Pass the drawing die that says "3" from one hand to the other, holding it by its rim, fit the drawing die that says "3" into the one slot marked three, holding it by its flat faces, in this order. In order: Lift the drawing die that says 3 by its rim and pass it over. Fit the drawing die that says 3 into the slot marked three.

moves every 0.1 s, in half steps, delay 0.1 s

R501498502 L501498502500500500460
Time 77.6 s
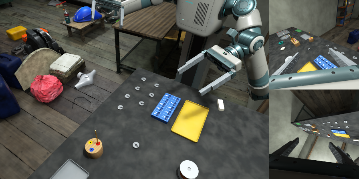C544 R466596461503535406595529514128e459631585 L550614375417545465463504593128e656652407

R502500496499498503500 L493500492500500500460
R505502488499496505500 L482506481501500497460
R506506475498492508500 L464512463503500493460
R507508468499490510500 L449516446505500492500
R508512458497486511500 L436520431504500491500
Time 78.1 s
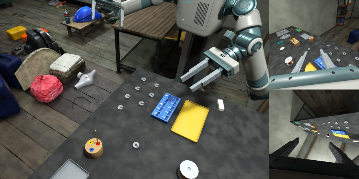C544 R467597459504535406593532516128e459632584 L546616371418547466464504593050e653651406

R509512453497484514500 L426524418506500490500
R512514446494480517500 L416528410506500487500
R514516441495478519500 L411530409506500487500e405460477
R512518437494478522500 L406534409507500484500e399454479
R512518437496480521500 L404538413507500484500e394448482
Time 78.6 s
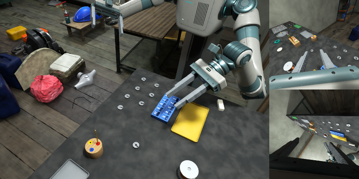C544 R469601446514533407586543528128e459634573 L528622352423556469465503594050e635643400

R514518441495480519500 L404544420509500480500e390440484
R513516443494482517500 L403550430510500478500e386432488
R512516449496482516500 L409560445510500478500e391434493
R509512453496484516500 L419570457510500478500e399442502
R509512457497486514500 L436578471508500482500e418460507
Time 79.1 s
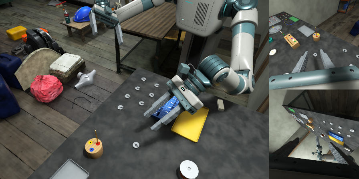C544 R470604436521533408576554537128e460635565 L510632339431567474466501594050e618633398

R510512462497486514500 L455580483505500485500e438482513
R510510466497488511500 L471576490504500491500
R509508472497490511500 L483568494503500493500
R506506475498492508500 L489560497501500495500
R506504478500492507500 L493548500
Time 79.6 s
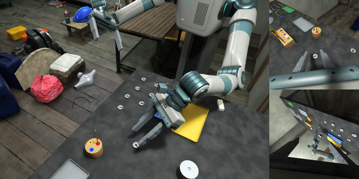C544 R472607428527533409568561542128e461635558 L502647335437574478467500594050e607628400

R505502485499494505500 L496532500501500497500
hold
R502500499
L501500502
hold
hold
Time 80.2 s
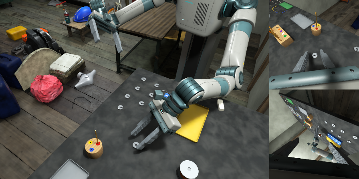C544 R472608426529533410564563544128e461635555 L501653335438576478467500594050e605630401

hold
hold
L502496503
R504496502 L504494502
L504494502
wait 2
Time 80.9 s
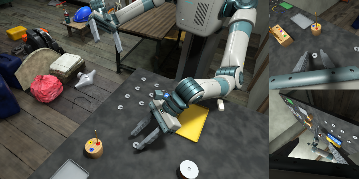C544 R472608426529533410565563544128e461635555 L501653335438576478467500594050e605630401

L501498502500500500487
L501508502
L498518501
L497528502
L496530500
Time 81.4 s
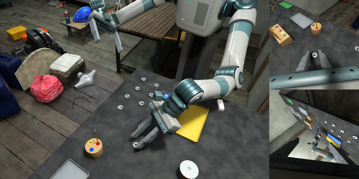C544 R472608426528533410565563544128e461635555 L501655335438576478467500594037e605630401

L497528499
L498520501
L500512500
hold
hold
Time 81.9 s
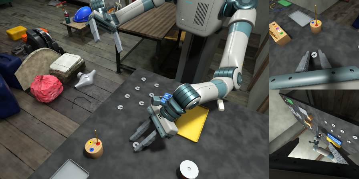C544 R472608426528533410565563544128e461635555 L500659335438576478467500594037e605631402

hold
hold
L502498503500498500496
hold
L502498503500500500496
hold
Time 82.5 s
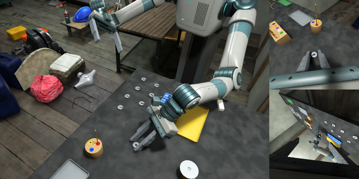C544 R472608426528533410565563544128e461635555 L500660335439576478466500594029e605632402

L503496501498500501496
hold
L503498501500500500496
hold
hold
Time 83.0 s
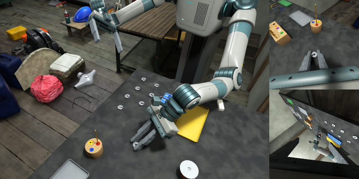C544 R472608426528533410565563544128e461635555 L500660335438576478466500594025e605632402

hold
R505502488500496504460 L501484502501502502500
R507506473499490510460 L500468504505504504500
R510512454496482516460 L501448509508508505500
R514518441494478522460 L502434520513512506500
R515522428494472525460 L500426544520520509500
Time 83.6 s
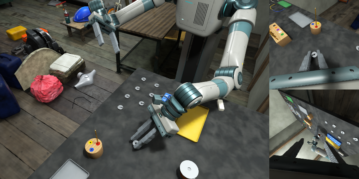C544 R473609422531534411560566546088e462634551 L500656335437575480468498595024e605630401

R517526418494470529460 L501426569525524511500e491478493
R518528413493466532478 L503430591529528513500e493492500
R519530410492466533500 L503434607531532514500
R519530410492466533500 L504438616531534514500
R518532413492466533500 L507442617531534514500
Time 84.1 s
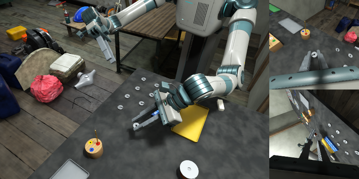C544 R475614406543537418535577553026e465630534 L500642348430572503484481597024e605627400

R524530416493468532500 L505444611529532513500
R531528423492470530500 L506448604529528513500
R546528436495474526500 L506452592525526511500
R558528449495480524500 L505458583522524510500
R562524463497484518500 L505462571520520509500
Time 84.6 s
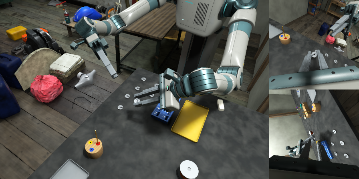C544 R481621389553543427505584553026e472621514 L501632369428562531506461592024e605629401

R559520474497490514500 L504468562517516509500e482506508
R551514484498492508500 L505474551513514506500e481506511
R542512489499494505500 L503480540511512503500
R529506494 L502486527
hold
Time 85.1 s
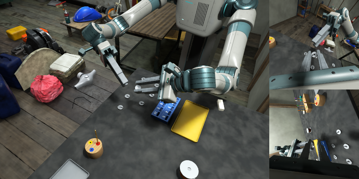C544 R492626382555547431492585552026e478621507 L502626381430554546519451585024e602631403

L502494508501500502500
hold
hold
hold
hold
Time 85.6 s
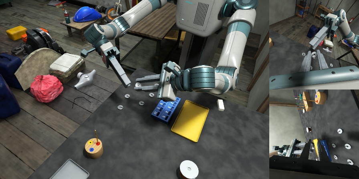C544 R494626382555547431492585552026e478621507 L502625382429553547520451585024e602631403

hold
L499498503
R500496504 L498498504
hold
hold
R499498503
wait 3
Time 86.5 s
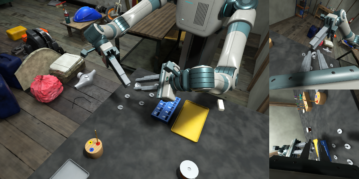C544 R493626382555547431492585552026e478621507 L501625383429553547520451585024e602631403

R511500503
R520502502
R529504502
R529504502
R526504501500498500500
R522502501
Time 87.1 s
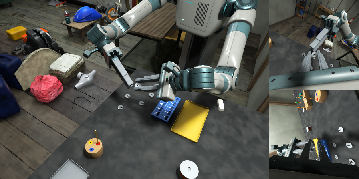C544 R497627382555547431492585552026e478623507 L502625383429553547520451585024e602631403

hold
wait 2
R502498503
hold
hold
R502498503498500501474
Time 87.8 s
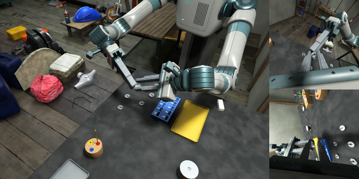C544 R499627382556547431492585552026e479623507 L501625383429553547520451585024e602631403

hold
hold
hold
hold
hold
L501498502500500500526
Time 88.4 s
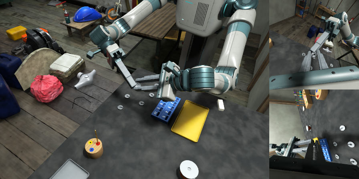C544 R499627382555547431491585551007e479624507 L502625383429553547520451585024e602631403

hold
hold
R499496503
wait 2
R493496504501500502500 L507492500
R482494506502498503500 L517486493
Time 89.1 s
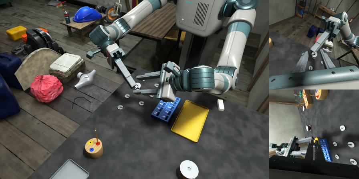C544 R499627382555547431491585551007e479624507 L502625382429553547520451585051e602631403

R476496507505496509500 L533476481
R482498506507494517500 L549468469
R504502502510492524500 L568464455e541466467
R530508499511490531500 L585462443e559456458
R554514496514488536500 L598464430e572446453
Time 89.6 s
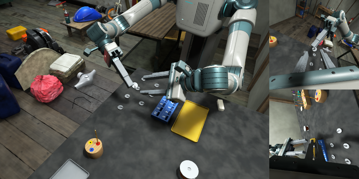C544 R497628382553555435481582554007e478618505 L510621377429553547520451585051e606628400

R567518495515486537500e529462455 L606464423e577442454
R573518494517486541500e535460449 L607466422e569440459
R573520494517486541500 L602470425e568436462
R573518494517484541500 L594472430
R571518495516484542500 L584474438
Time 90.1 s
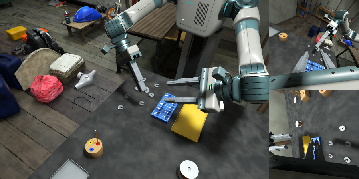C544 R510632380541574447456567560007e482611498 L530614361430553547520451585051e621618391

R571516495516484542500 L575476446e536442479
R571516495517486544500 L564480455e529446483
R571516495518486543500 L555484463e522454487
R571514495518486543500 L544486469
R570514496517484541500 L532490479
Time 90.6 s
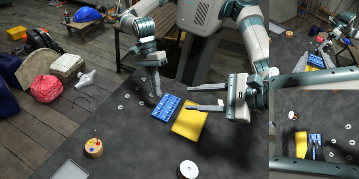C544 R525636378522589461433543560007e493601487 L544611350429553547520451585051e630608387

R567512495516484539500 L517492490
R562512496515486537500
R556512497513488534500
R546518499511490531500
R534530498509490527500
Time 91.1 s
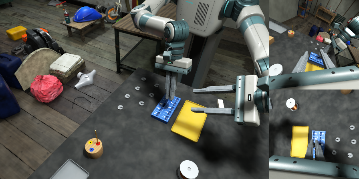C544 R538640377499596473418514556007e512591474 L547610347429553547520451585051e632605386

R522538501509492523500
R511544503506494518500
R503544505505496513500
R500536504503496510500
R500524504
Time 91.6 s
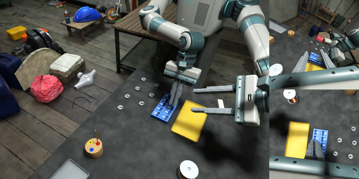C544 R541647376488597478415502553007e519592472 L547610347429553547520451585051e632605386

R500512504
hold
hold
hold
R499498503
hold
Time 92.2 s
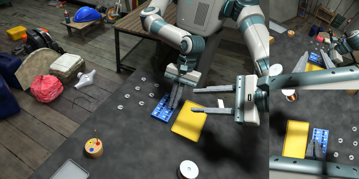C544 R541650376487597478415500552007e520593471 L547610347429553547520451585051e632605386

hold
hold
hold
L501496506
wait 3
R499502505
R499508505
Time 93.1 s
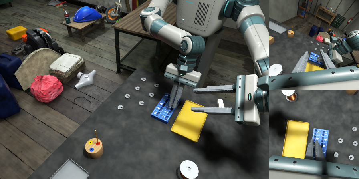C544 R541650376487597478415500552007e521593471 L547610348429553547520451585051e632605386

R499510505
R499510505
R498508504
R499508503
R499508503
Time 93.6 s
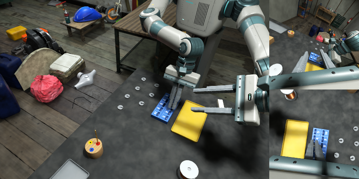C544 R541652376487597478415500552007e520594471 L547610348429553547520451585051e632605386

R500510504
R500510504
R500508504
R500506504
R500502504
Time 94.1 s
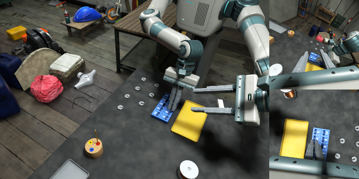C544 R541655376487597478415500552007e520596472 L547610348429553547520451585051e632605386

hold
hold
R500500504500500500525
hold
hold
hold
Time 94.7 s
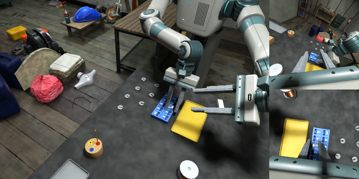C544 R541655377487597478415500552032e520596472 L547610348429553547520451585051e632605386

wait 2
R500490504
R500478504
R501458506e507484496
R502438508e507476496
R502424508
R503418510
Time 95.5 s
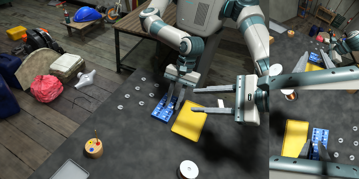C544 R541650377487597478415500552032e520594472 L547610348429553547520451585051e632605386

R503420510
R505426509
R504436507
R502448508
R501462506
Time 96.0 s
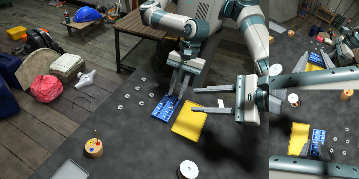C544 R542635378487597478415500552032e520585471 L547610348429553547520451585051e632605386

R500476504
hold
hold
hold
hold
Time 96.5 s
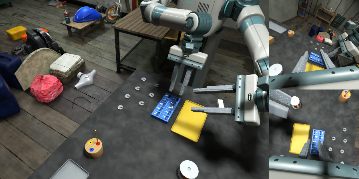C544 R542630378487597478415500552032e520582471 L547610348429553547520451585051e632605386

hold
hold
hold
hold
hold
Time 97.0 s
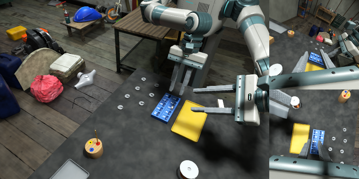C544 R542630378487597478415500552032e520582471 L547610348429553547520451585051e632605386

hold
hold
hold
hold
hold
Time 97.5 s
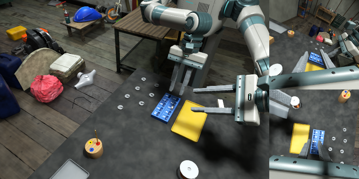C544 R542630378487597478415500552032e520582471 L547610348429553547520451585051e632605386

done
